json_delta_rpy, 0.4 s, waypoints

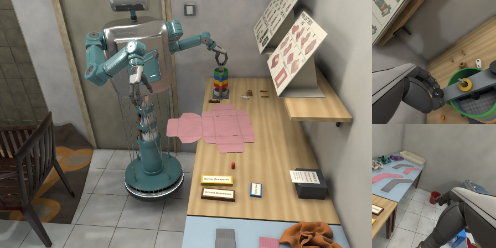R 611 -133 406, 22 21 -95, 72 -70 2, 96, tips 15 -17 120, 21 110 123, 4 111 122. L -27 611 215, 0 3 -100, -20 -98 -3, 19, tips 17 -30 124, 24 -65 125, 6 -63 125. Base. Camera 1773 -402 988, -79 31 -53, 39 92 -5

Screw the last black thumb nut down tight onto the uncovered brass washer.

{"right": {"position": {"x": -0.1, "y": 0.8, "z": -0.1}, "rotation": {"roll": 0.5, "pitch": -0.6, "yaw": -0.3}, "thumb": {"thumb_x": -0.5, "thumb_y": -0.8, "thumb_z": -1.0}, "index": {"index_x": 0.4, "index_y": 1.0, "index_z": -1.7}, "middle": {"middle_x": 0.1, "middle_y": 0.0, "middle_z": -0.1}}, "left": {"position": {"x": 0.6, "y": 0.0, "z": -0.1}, "rotation": {"roll": -0.1, "pitch": 0.8, "yaw": -32.5}, "grip": 0.04, "thumb": {"thumb_x": 1.5, "thumb_y": -31.3, "thumb_z": -13.1}, "index": {"index_x": -2.1, "index_y": 15.7, "index_z": -5.0}, "middle": {"middle_x": -0.3, "middle_y": 15.1, "middle_z": -7.0}}, "base": {"forward": 0.0, "left": 0.5, "turn_left": 0.0}}
